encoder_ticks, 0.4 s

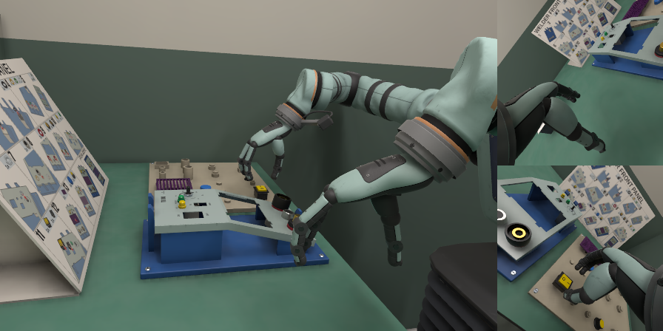R joints 70 91 -41 130 91 -83 82, 522 -260 56, 1 0 -100, 99 10 1, 40, tips 13 13 104, 20 65 105, 6 66 105. L joints 120 76 -83 132 97 -87 105, 503 132 104, 0 0 -100, -99 15 0, 81, tips 13 10 103, 17 -88 105, 3 -88 105. Torso joints 103. Base. Camera 661 447 294, -15 -94 -29, -99 13 7
2842,3081,1583,3529,3082,1105,2984,40,13,13,104,20,65,105,6,66,105,3416,2915,1108,3552,3156,1061,3246,81,13,10,103,17,-88,105,3,-88,105,103,0,0,2048

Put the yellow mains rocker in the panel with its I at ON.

2822,3056,1569,3530,3043,1113,2992,40,13,13,104,20,65,105,6,65,105,3416,2915,1108,3552,3157,1061,3246,81,13,10,103,17,-88,105,3,-88,105,103,0,0,2048
